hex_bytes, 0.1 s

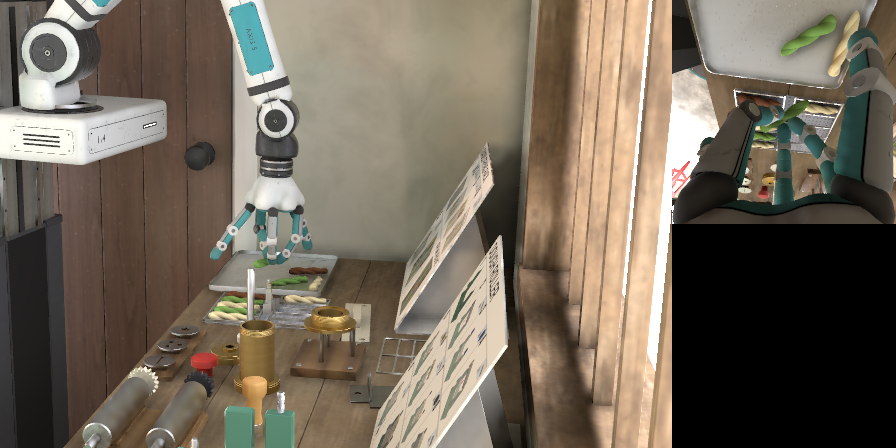R -103 519 1878, -3 100 -2, 58 0 -81, 10, tips 0 -13 146, 97 -31 141, 7 11 147, -8 11 146, -101 -33 139. Base. Camera 1423, 1 24 97, 100 -2 0

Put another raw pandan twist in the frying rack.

8278957FE806805991FFF800800800800800800800800800800800800800800800800800800
